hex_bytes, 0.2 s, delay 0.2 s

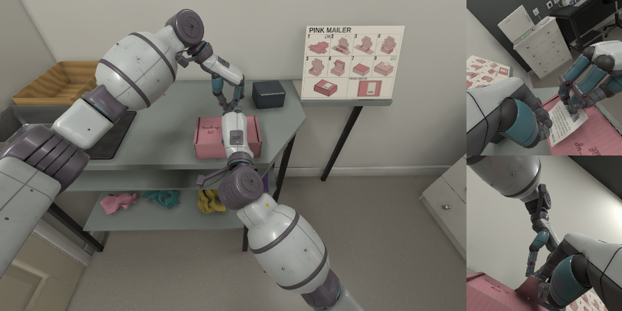R -2 406 538, 1 46 89, 0 -89 46, 0, tips 22 47 152, 30 63 153, 6 65 154. L -18 395 616, -2 100 3, -100 -2 -5, 0, tips 19 -53 152, 31 -65 155, 5 -65 155. Base. Head 0 46. Camera 526, 0 72 70, 100 0 0

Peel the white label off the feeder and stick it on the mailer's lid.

8007DD7FF817801801FFF8008008008008008008008008008057F48D4800800800FF3800800800800800800800800800800800800800800
